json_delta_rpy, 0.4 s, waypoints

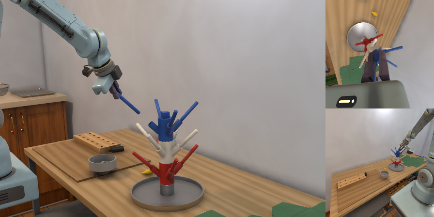R 453 -153 353, 51 14 -85, 72 47 51, 10. Base. Camera -105 -1153 521, 58 79 -20, 80 -60 -3

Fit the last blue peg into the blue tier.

{"arm": {"position": {"x": -24.8, "y": -61.3, "z": -0.7}, "rotation": {"roll": -0.1, "pitch": 0.1, "yaw": 0.0}, "grip": 0.01}, "base": {"forward": 0.0, "left": -0.3, "turn_left": 0.0}}
